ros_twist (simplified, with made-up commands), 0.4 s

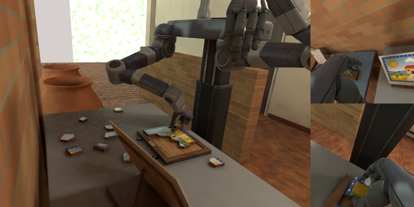R 119 -8 41, -2 -31 -95, -100 7 0, 24, tips 15 19 124, 15 72 125, 6 45 63, -10 43 56, -22 42 51. L 402 411 443, 0 0 -100, -87 -50 0, 96, tips 15 12 123, 21 -106 124, 4 -106 125, -13 -107 122, -28 -104 102. Base. Camera 829 689 475, -59 -74 -32, -79 61 6

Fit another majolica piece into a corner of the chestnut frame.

right_twist: {linear: {x: -0.001, y: 0.000, z: -0.014}, angular: {x: 0.00, y: 0.00, z: 0.00}}
right_gripper: {position: 0.009}
right_thumb: {thumb_x: 0.000, thumb_y: 0.000, thumb_z: 0.000}
right_index: {index_x: 0.000, index_y: 0.000, index_z: 0.000}
right_middle: {middle_x: 0.000, middle_y: 0.000, middle_z: 0.000}
right_ring: {ring_x: 0.000, ring_y: 0.000, ring_z: 0.000}
right_little: {little_x: 0.000, little_y: 0.000, little_z: 0.000}
left_twist: {linear: {x: 0.000, y: 0.000, z: 0.000}, angular: {x: 0.00, y: 0.00, z: 0.00}}
left_gripper: {position: 0.096}
left_thumb: {thumb_x: 0.000, thumb_y: 0.000, thumb_z: 0.000}
left_index: {index_x: 0.000, index_y: 0.000, index_z: 0.000}
left_middle: {middle_x: 0.000, middle_y: 0.000, middle_z: 0.000}
left_ring: {ring_x: 0.000, ring_y: 0.000, ring_z: 0.000}
left_little: {little_x: 0.000, little_y: 0.000, little_z: 0.000}
cmd_vel: {linear: {x: 0.000, y: 0.000}, angular: {z: 0.000}}
